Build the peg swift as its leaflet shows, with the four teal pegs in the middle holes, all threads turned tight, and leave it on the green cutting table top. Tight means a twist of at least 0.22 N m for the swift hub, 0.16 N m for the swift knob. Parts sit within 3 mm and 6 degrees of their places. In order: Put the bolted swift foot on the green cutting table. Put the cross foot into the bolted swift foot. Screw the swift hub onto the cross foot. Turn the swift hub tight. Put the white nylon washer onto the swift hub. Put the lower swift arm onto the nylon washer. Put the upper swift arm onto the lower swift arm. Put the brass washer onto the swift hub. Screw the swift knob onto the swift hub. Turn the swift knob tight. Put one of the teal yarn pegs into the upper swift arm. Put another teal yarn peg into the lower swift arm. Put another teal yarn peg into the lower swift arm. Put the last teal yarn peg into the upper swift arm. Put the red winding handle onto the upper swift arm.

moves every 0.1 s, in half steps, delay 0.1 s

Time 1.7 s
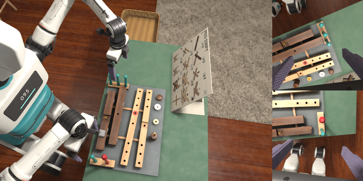C562 R460725304500600500462500407128e408668251 L490722396500600500537500593128e443653454

hold
R500494500 L500494500
R500480500e500482500 L500480500e500482500
R500464500e500464500 L500464500e500464500
R500456500e500456500 L500456500e500456500
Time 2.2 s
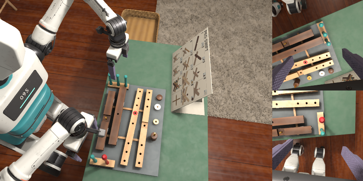C562 R460721304500600500462500407128e407667252 L490719396500600500537500593128e443651454

R500458500e500458500 L500458500e500458500
R500468500e499462498 L500468500e500462500
R500484500e499478498 L500484500e501478502
R500496500
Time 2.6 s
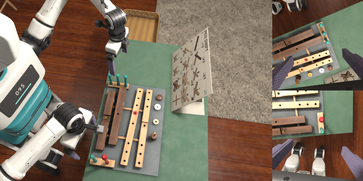C562 R460713304500600500463500407128e407657251 L490710396500600500537500593128e443642454

R500500500
hold
hold
hold
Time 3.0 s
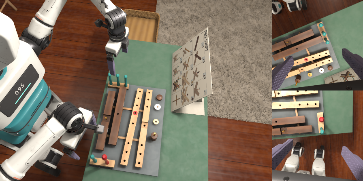C562 R460713304500600500462500407128e407657251 L490711396500600500537500593128e443641454

B500500495
B500500484
B500500469
R499500496 B500500455
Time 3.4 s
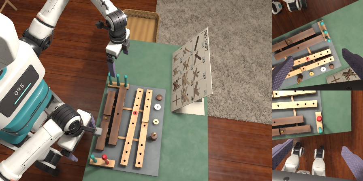C562 R458713301500600500459500409128e405656251 L491711392500600500541500591128e445641453

L499500496 B500500445
B500500437
B500500432
B500500430
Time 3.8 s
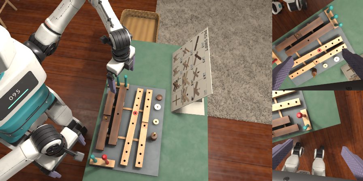C562 R446713285500600500444500417128e387656245 L495711368500600500556500583128e459641438

L501498497 B500500431
B500500436
L500500500 B500500444
B500500454
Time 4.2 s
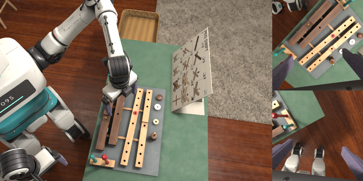C562 R429713269500600500428500431128e362657243 L494710341500600500572500569128e474641416

L501500504 B500500466
B500500481
R501500502 B497500494
R503500503 L501500504 B486500500
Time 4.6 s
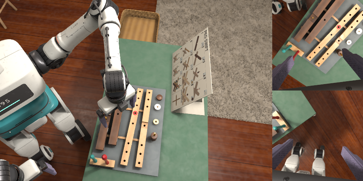C562 R421713264500600500422500437128e350657244 L492710330500600500578500563128e479641404

L499500504 B472500501
B464500500
B467500500
R499500498 B479500500
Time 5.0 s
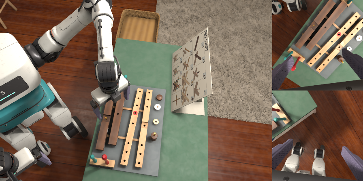C562 R414713275500600500422500437128e344657252 L484710341500600500578500563128e473641413

hold
hold
hold
hold
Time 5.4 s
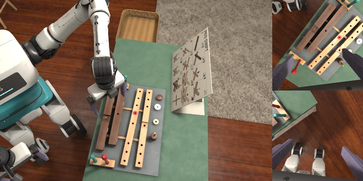C562 R412713276500600500422500437128e340656256 L483711343500600500578500563128e470641417

hold
hold
hold
hold
L504500505
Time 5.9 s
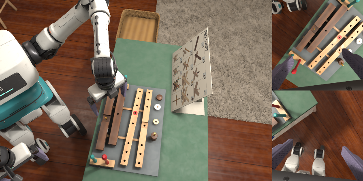C562 R412713276500600500422500437128e340656256 L482710343500600500578500563128e470641417

L508500512500498500500
L515500518499496498500
L519500525499494498500e494502525
L524500532497494499500e491502530
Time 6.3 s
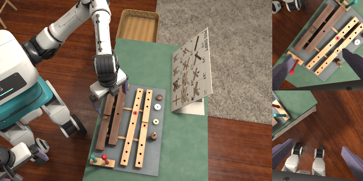C562 R412713277500600500422500437128e340656256 L485711346501600500576500565128e470643419

L526500540497494499500e491508537
L528504545499492498500e493514541
L528510550497492499500e492520545
L524514553498492501500e491524549
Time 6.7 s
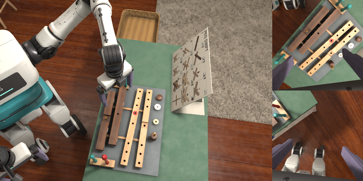C562 R412713277500600500422500437128e340656256 L491711355502600498573501569128e468644427

L521518554496492501500e493530547
L517524551497494503500e493534547
L512532547498496505500e496540544
L506538542496498506500e497548541
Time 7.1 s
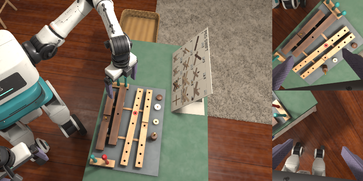C562 R412713277500600500422500437128e340657256 L495716367500600494569505572128e466652439

L499544534496502508500e500552536
L493548523496506508500e503556528
L487552513494508508500e506562523
L480554503494512508500e508562516
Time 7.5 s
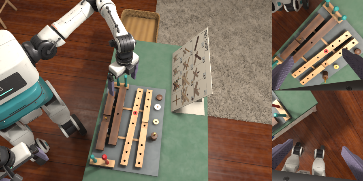C562 R412713277500600500422500437128e340657256 L494726373494599490570512570128e466664447

L473552490494516508500e514562504
L470550479496520508500e521566493
L466548469496524508500e524562483
L464544462496528506500e526554476
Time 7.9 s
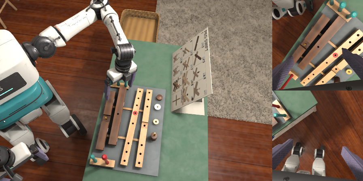C562 R412713277500600500422500437128e340656256 L488738370486598487578519559128e469678449

L462536458496528501500e526550470
Re500500500 L462530456497530499500e526542464
L463524453497532499500e528532459
L467518452498534494500e528522452
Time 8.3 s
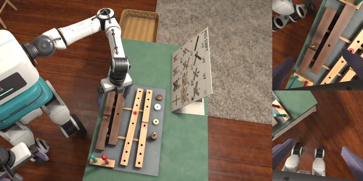C562 R412713277500600500422500437128e340656256 L480745360482598488589522540128e474689442

L466516457500532494500e525514456
L470510462501532491500e524504452
L476506466501530489500e520500453
L479504469501528489500e517496458
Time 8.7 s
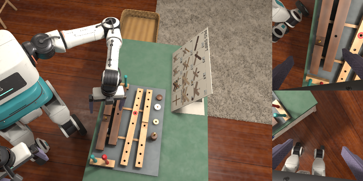C562 R412713277500600500422500437128e340657256 L473748351485599493598516516128e480692431

L483502474502526489500e516492459
L488500477502522489500e513492464
L492500482503520490500e511490469
L493498485503518490500e509484471
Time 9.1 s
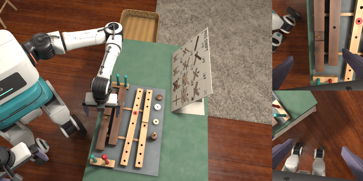C562 R412713277500600500422500437128e340656256 L470749345493600497600507497128e484691422

L496496489501514491500e506486479
L497498492502510493500e505490484
L498498494502508495500e504492486
L499500496501506496500
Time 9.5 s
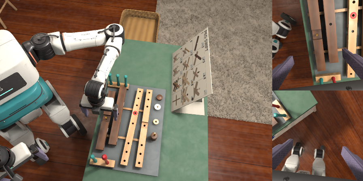C562 R412713277500600500422500437128e340657256 L469748343499600500599501487128e485688417

L499500498
hold
hold
L500516500501500502460
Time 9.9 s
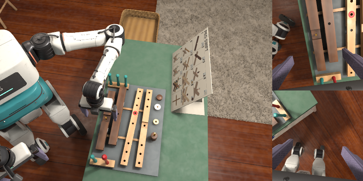C562 R412713277500600500422500437128e340656256 L469748343500600500599500485128e486688416

L500536500500500500460
L500556500500500500460
L500570500
L500574500500500500460
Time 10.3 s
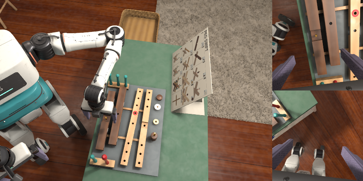C562 R412713277500600500422500437128e340656256 L469758343500600500599500485109e486690416

L500570500500500500460
L500554500498500501470
L500540500
L500520500
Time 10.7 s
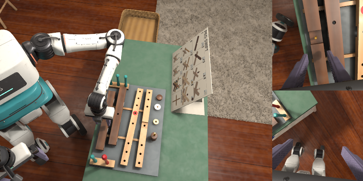C562 R412713277500600500422500437128e340656256 L469772343499600500599501485049e485695415

L500506500
hold
hold
L501514504
L502530506500498500500e499502498
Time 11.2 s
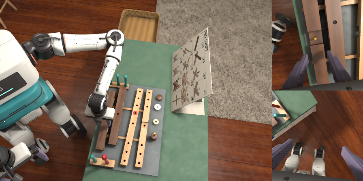C562 R412713277500600500422500437128e340656256 L469773343500600500599500485049e485696416

L503538503
L502538499499500498500
L498538501
L500532500
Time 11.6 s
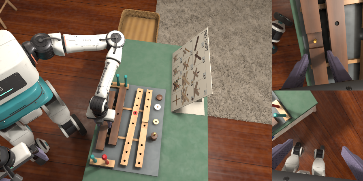C562 R412713277500600500422500437128e340657256 L469781343500600500599500486049e485698415

L500520500
hold
L500500500
hold
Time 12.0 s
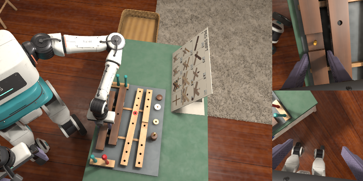C562 R412713277500600500422500437128e340657256 L469786343500600500599500485049e485699414

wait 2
L500500500500500500460
L500500500500500500460
L500500500500500500460
hold
L500500500500500500490
L500500500500500500490
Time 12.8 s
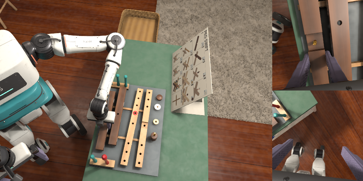C562 R412713277500600500422500437128e340657256 L469786343500600500599500486039e485699414

L500486500500500500490
L500462500
L501434502
L503410508
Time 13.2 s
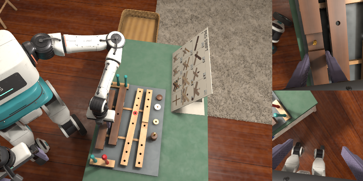C562 R412713277500600500422500437128e340657256 L469780343500600500599500486039e485698415

L505398515500504500500
L508396523503506501500
L512402536503508501500
L517410551500510500500
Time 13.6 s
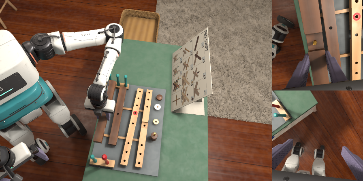C562 R412713277500600500422500437128e340657256 L470758347500600500598500482039e484692421

L521426569500514500500
L527448586502518499500
L532472595502518499500
L534492600502520499500
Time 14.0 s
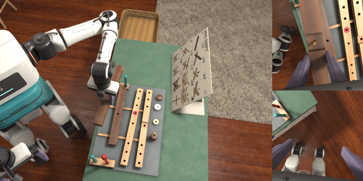C562 R412713277500600500422500437128e340657256 L476744364500600499596499471039e478687436

L535504602502520499500
L535508602502520499500e430502579
L535508602502520499500e428508569
L535508602502520499500
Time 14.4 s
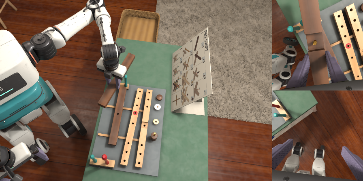C562 R412713277500600500422500437128e340657256 L483745387500600499590500456039e462686456

L533510603502520499500
L533510603504522499500
L534508600504522499500e445504531
L534508600502520499500e448506526
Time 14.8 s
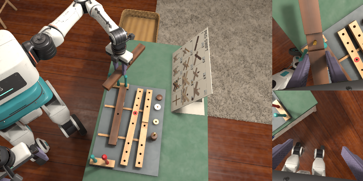C562 R412713277500600500422500437128e340657256 L491747410500600499581500441039e446687468

L534510600502520499500e455502522
L532512601501520497500e461500515
L532520593501518497500e470500512
L528532583502518499500e482500508
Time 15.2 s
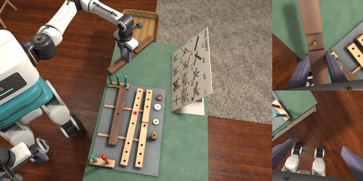C562 R412713277500600500422500437128e340657256 L498750432500600499571499430039e435688472

Re500500500 L524544572504516499500e489504504
Re500500500 L520552559503512497500e492508503
Re500500500 L515558545501508497500e496510501
L513562533501506497500
